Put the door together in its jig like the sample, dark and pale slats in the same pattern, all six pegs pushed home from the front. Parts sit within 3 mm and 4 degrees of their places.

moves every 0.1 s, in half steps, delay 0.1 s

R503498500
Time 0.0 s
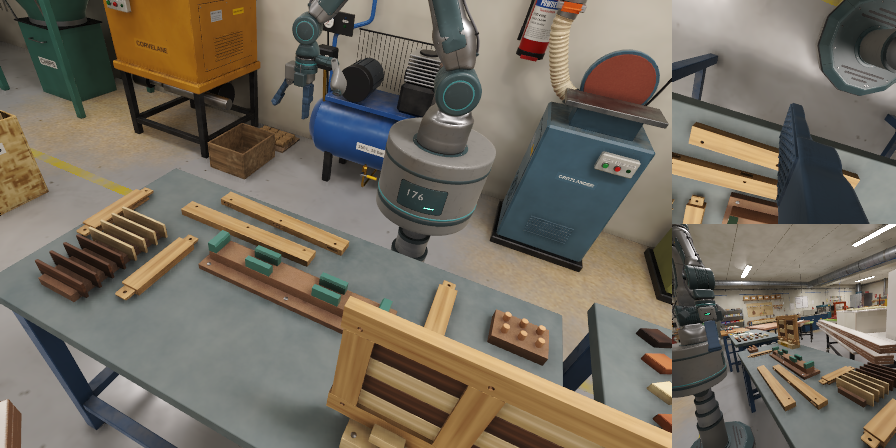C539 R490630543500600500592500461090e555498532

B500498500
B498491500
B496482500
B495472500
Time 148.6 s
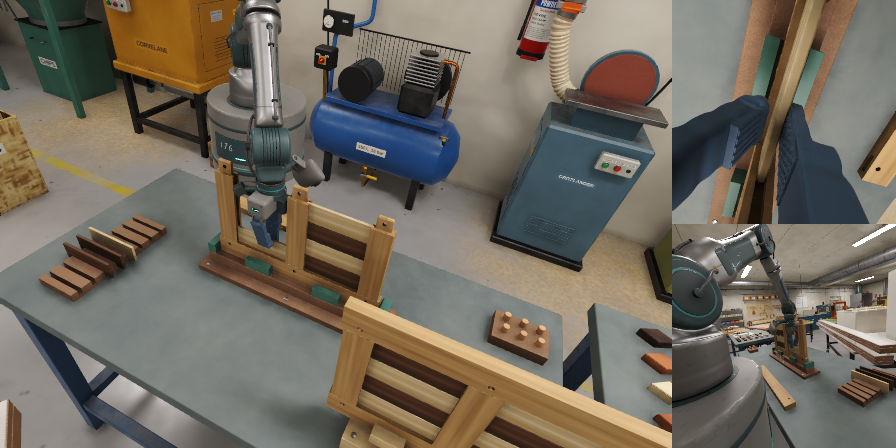C539 R478659427500600500542500591014e463531494

R500392503
R497396503
R486424499501502502500
R468454493503502500500
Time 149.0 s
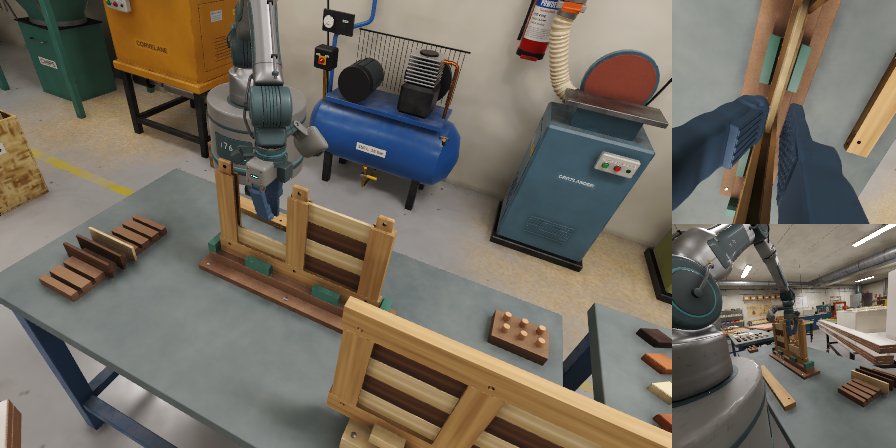C539 R477637427500600500543500590014e461519504

R438480484506502501500
R410492476507504499500
R395500473506506498500
R392502472506506498500
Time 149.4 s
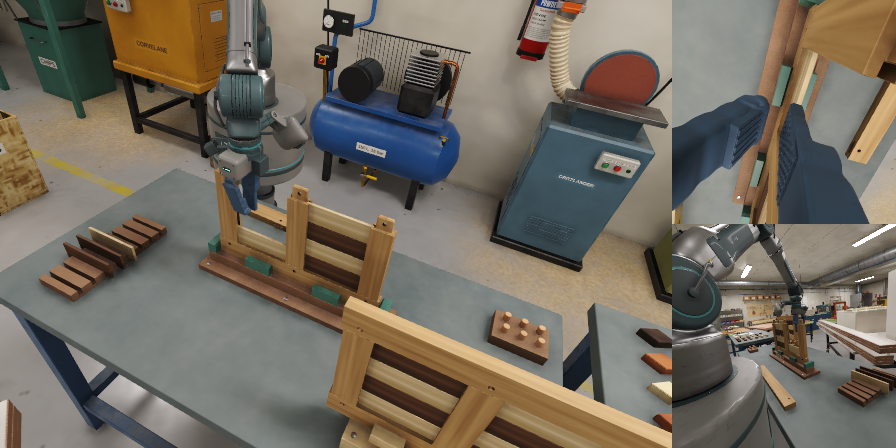C539 R461635422501600504545496589014e452521500

R390502474504504499500
R390506477503504497500
R390510479503504497500
R389514485
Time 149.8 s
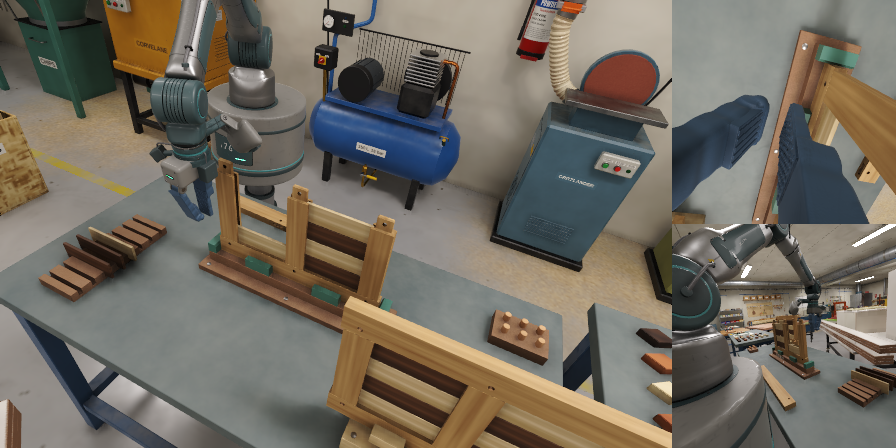C539 R438636416504600508548491588014e440527495

R390522492500502500500
R392528501
R394536507499500498500
R395540511
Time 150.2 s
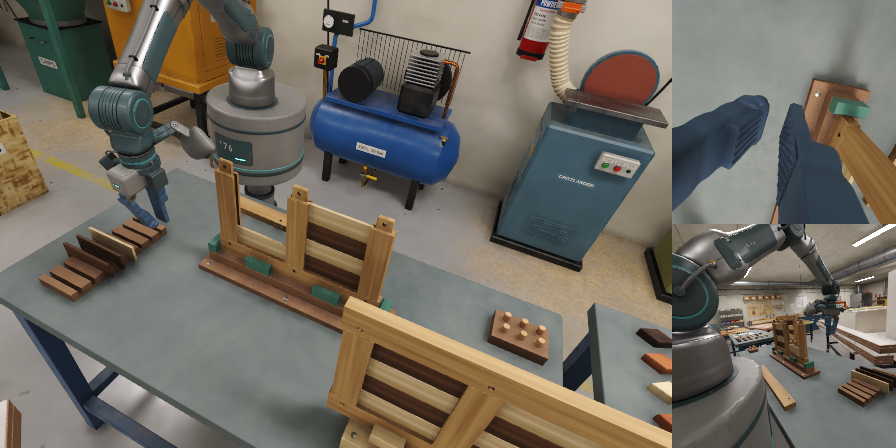C539 R418641415504600508548491587014e431531493

R397548517498498501500
R401552522497498503500
R405554524495496504500
R408556527495496504500
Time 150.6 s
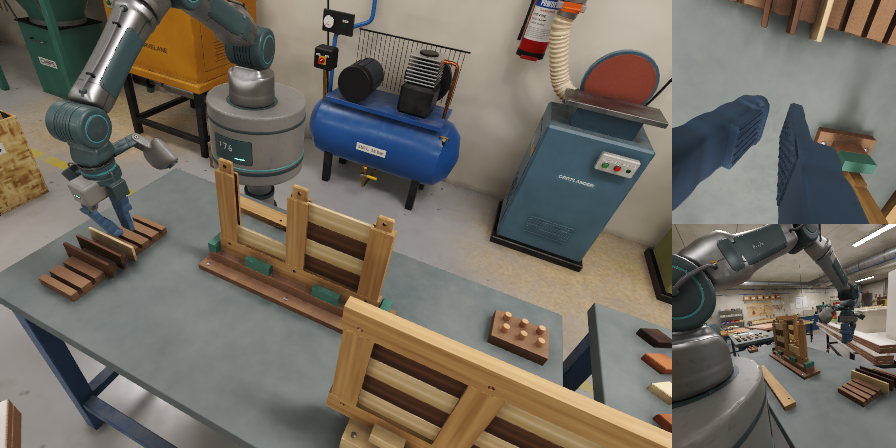C539 R394654419504600507547492588014e417539491

R409558528494496505500
R408560529494496505500
R410558530494496505500
R416556527494498505500
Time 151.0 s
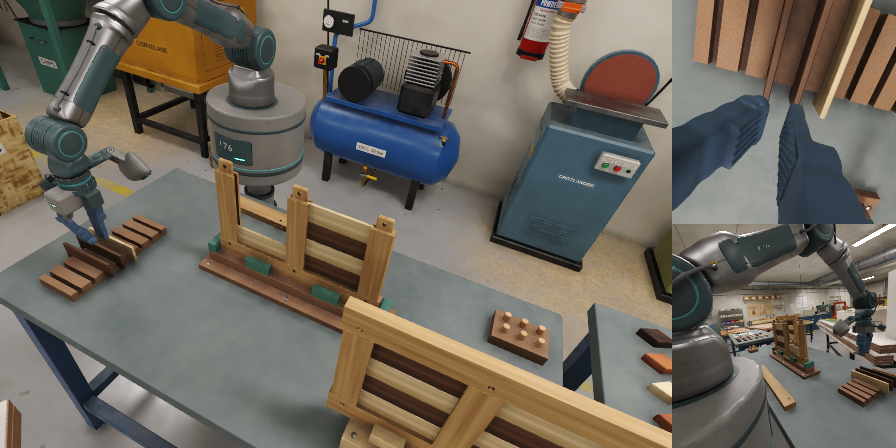C539 R374667424502600503544497590014e406546492

R434548523494498505500
R454536517
R478518508
R494504502498500501500
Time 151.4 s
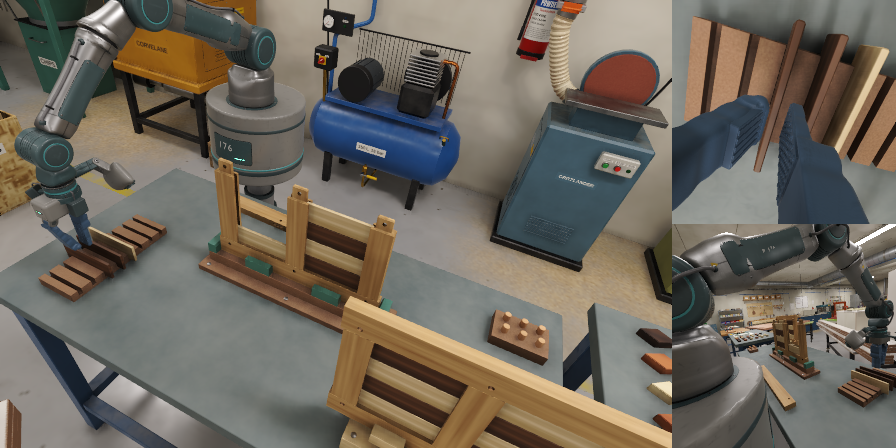C539 R363675428500600500543500590014e399551492

hold
hold
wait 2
R503498500
R504498499
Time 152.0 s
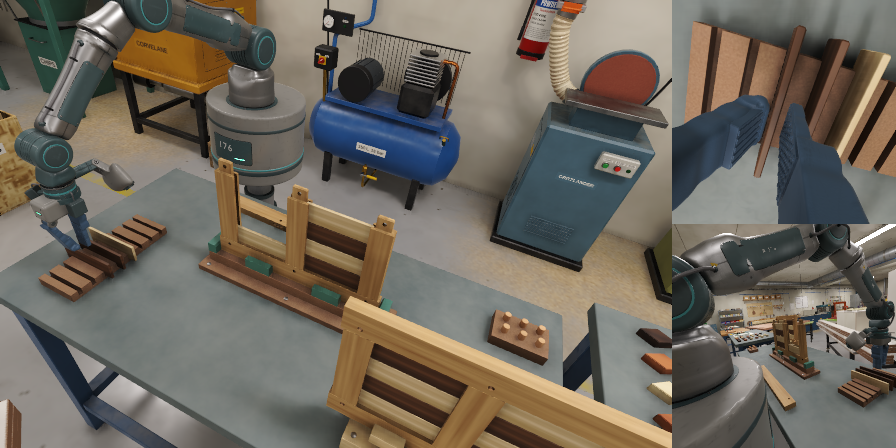C539 R363675428500600500543500590014e399551492

hold
hold
hold
R510514500
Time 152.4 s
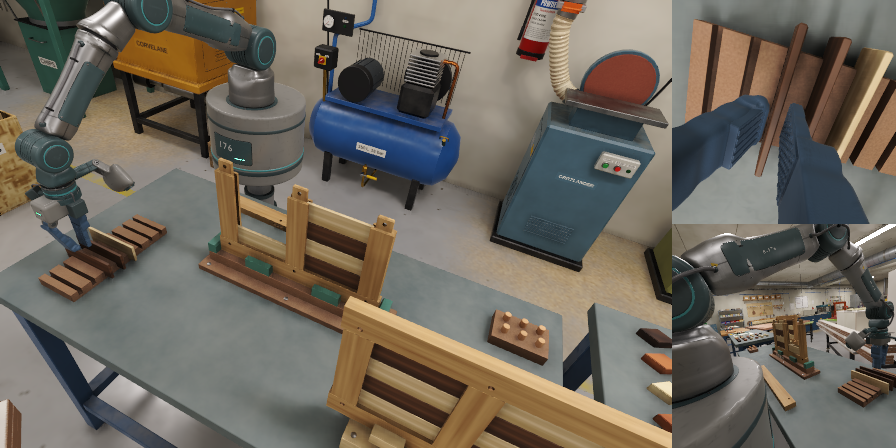C539 R364675427500600500543500590014e400551492

R519532495
R524546491
R522544489
R518536493
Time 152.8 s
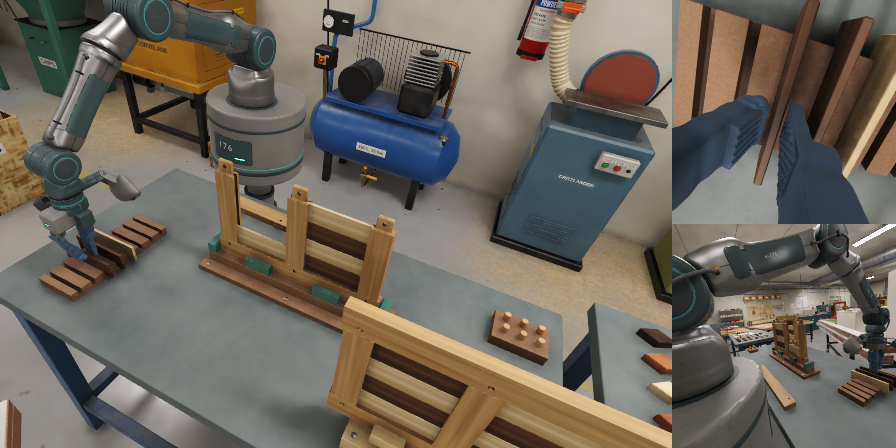C539 R367683426500600500543500590014e400555490

R513524494
R507510496
hold
hold
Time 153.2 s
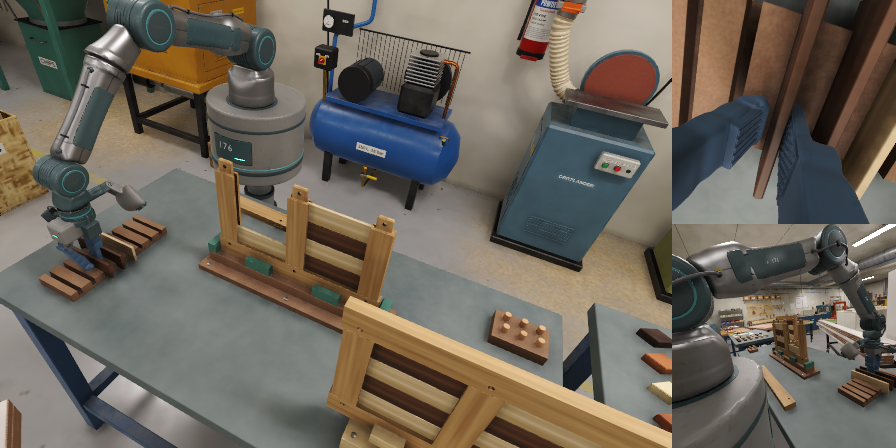C539 R369688424500600500543500590014e401560488

R501498502500500500486
hold
hold
hold
hold
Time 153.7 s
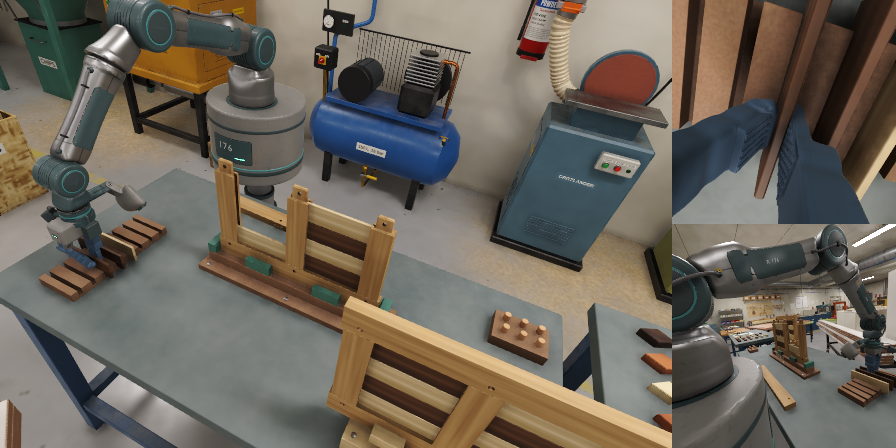C539 R369688424500600500543500590007e401560488

hold
R500474503
R503452503
R507434502
R516430500
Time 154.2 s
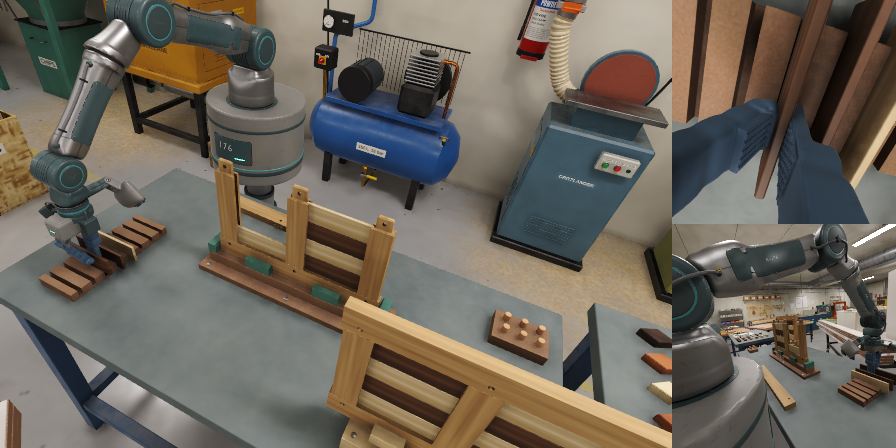C539 R369682424500600500543500590007e402554489

R536420496
R559416496504498499500
R576418495
R584424495504500499500
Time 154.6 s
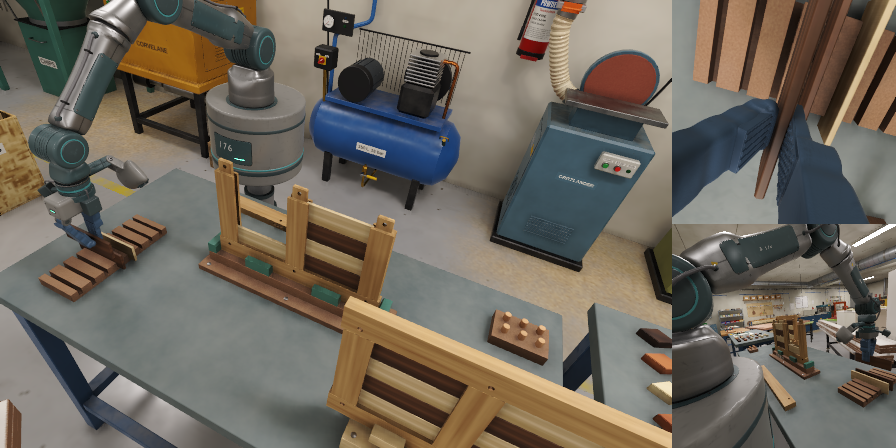C539 R376668424500600500543500591007e408544492

R586426497
R586428497
R587430498502500499500
R588430497503500500500
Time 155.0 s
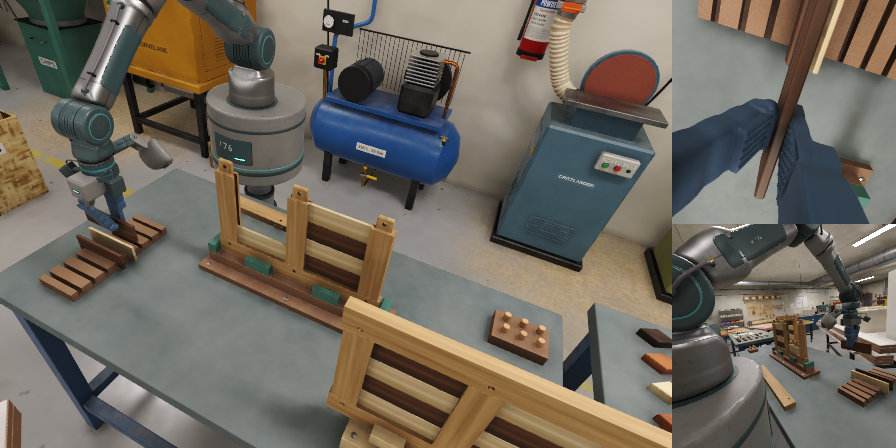C539 R394652422499600502543498590007e419532495

R588430497
R590432499
R588434500
R589434502
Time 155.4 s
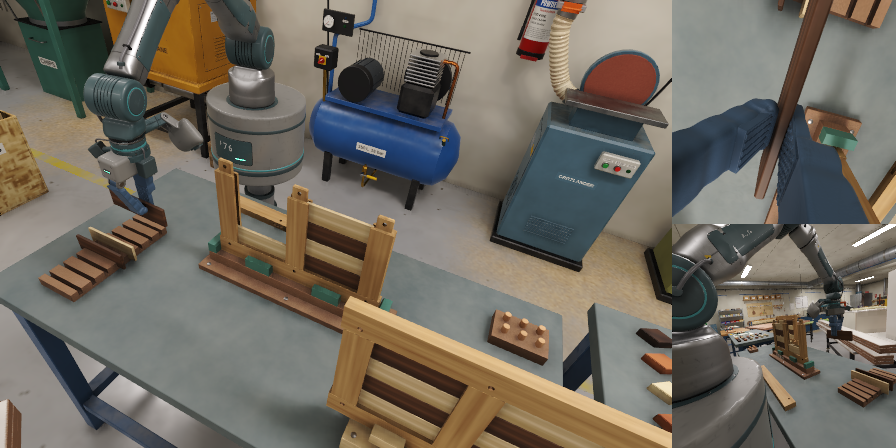C539 R413638422499600503543498590007e430523499

R589434502
R589434504500498500500
R589434504
R589436504
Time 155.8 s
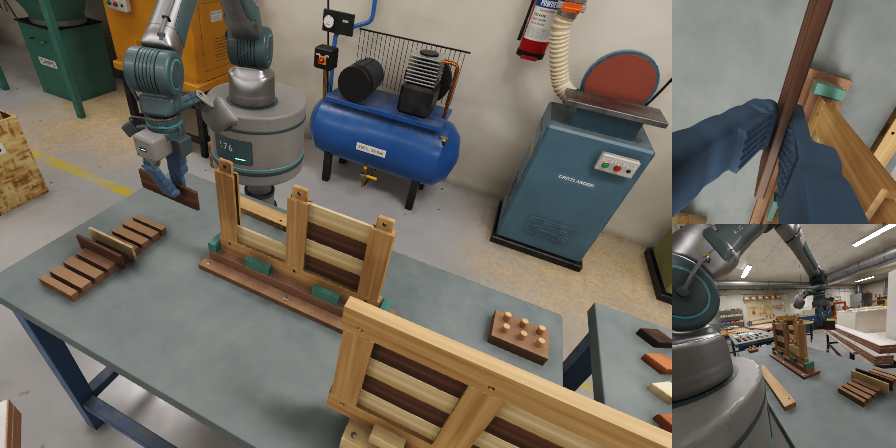C539 R434623422498600503542498591007e442515506

R589436504497500500500
R590438506
R593438509497498500500
R597446514
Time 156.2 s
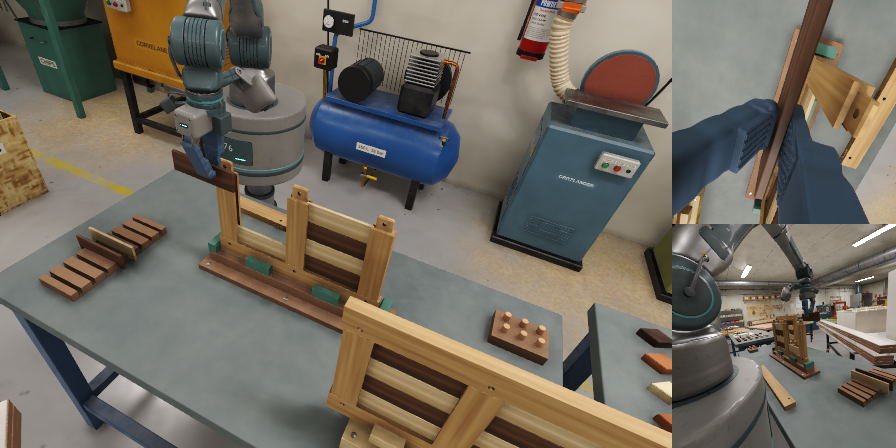C539 R451612422498600501542500591007e448512510

R598460518497500497500
R593476522
R571496520499502496500
R545514514
